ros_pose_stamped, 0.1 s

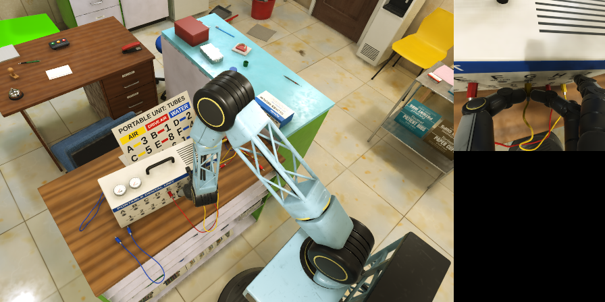R 648 16 122, 54 -26 -80, -31 -95 11, 6, tips 0 -18 159, 30 94 176, 0 12 162, -30 94 177. Base. Camera 146 449 1303, 36 -47 -80, -70 -71 9
pose: {position: {x: 0.6483, y: 0.0162, z: 0.1220}, orientation: {x: 0.939, y: -0.131, z: 0.303, w: 0.099}}
gripper: {position: 0.0059}
thumb: {thumb_x: 0.0000, thumb_y: -0.0176, thumb_z: 0.1590}
index: {index_x: 0.0303, index_y: 0.0944, index_z: 0.1764}
middle: {middle_x: 0.0000, middle_y: 0.0117, middle_z: 0.1616}
ring: {ring_x: -0.0303, ring_y: 0.0945, ring_z: 0.1767}
base: {forward: 0.0000, left: 0.0000, turn_left: 0.000}

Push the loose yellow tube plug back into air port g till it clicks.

pose: {position: {x: 0.6496, y: 0.0155, z: 0.1217}, orientation: {x: 0.940, y: -0.124, z: 0.302, w: 0.096}}
gripper: {position: 0.0085}
thumb: {thumb_x: 0.0000, thumb_y: -0.0196, thumb_z: 0.1590}
index: {index_x: 0.0303, index_y: 0.0957, index_z: 0.1762}
middle: {middle_x: 0.0000, middle_y: 0.0127, middle_z: 0.1615}
ring: {ring_x: -0.0303, ring_y: 0.0938, ring_z: 0.1766}
base: {forward: -0.0001, left: 0.0000, turn_left: 0.000}
